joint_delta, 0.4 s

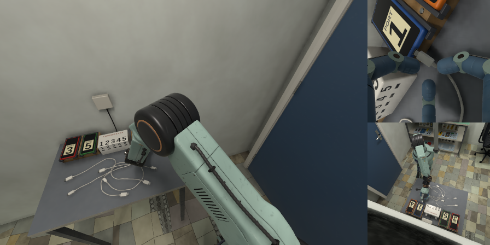R joints -30 45 102 -124 31 -33, 595 258 47, 74 -1 -67, -67 1 -74, 25, tips 0 -20 132, 17 10 132, -18 10 132. Torso joints 279. Base. Camera 50 184 713, 68 -23 -70, -32 -95 0

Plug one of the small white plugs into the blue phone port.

R500512504447538552499i501500500m501500500
